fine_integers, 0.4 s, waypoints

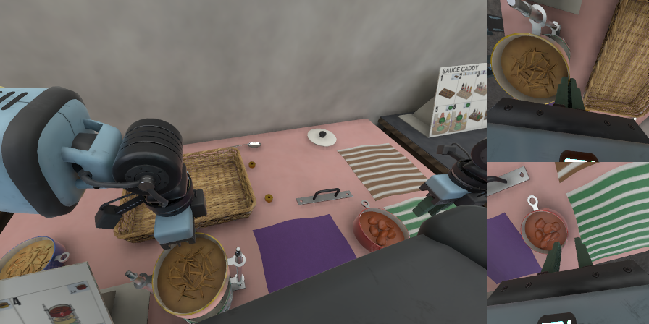R 257 -543 934, 1 0 -100, -21 -98 0, 27. L 349 25 1000, -2 -1 -100, 100 -10 -2, 3. Base. Head -18 46. Camera 163 -25 1368, 66 -22 -72, -31 -95 0
25691,-54327,93400,31241,-3284,100,2730,34937,2537,100000,-23237,-21080,307,333,0,0,0,-3158,8002

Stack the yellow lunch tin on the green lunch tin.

25678,-54331,93397,31242,-3284,102,2730,34937,2505,98989,-23195,-21043,374,0,11,3,4,-3158,8002
